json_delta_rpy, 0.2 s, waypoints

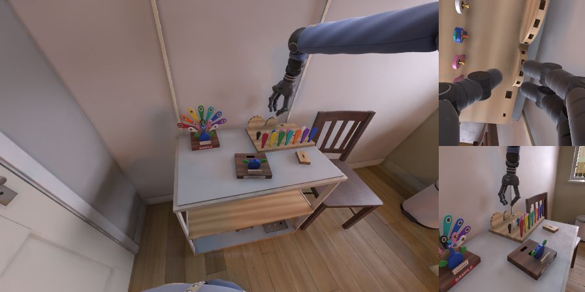R 974 -202 921, 7 11 -99, 89 45 11, 23, tips 0 -23 176, 15 22 178, -15 22 178. Base. Camera 141 9 1335, 74 12 -66, 15 -99 0

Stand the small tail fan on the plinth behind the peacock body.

{"arm": {"position": {"x": 19.2, "y": -2.1, "z": -19.2}, "rotation": {"roll": -2.7, "pitch": -1.3, "yaw": -5.8}, "thumb": {"thumb_x": 0.0, "thumb_y": -0.1, "thumb_z": 0.0}, "index": {"index_x": 0.0, "index_y": 0.1, "index_z": -0.1}, "middle": {"middle_x": 0.0, "middle_y": -0.2, "middle_z": -0.2}}}
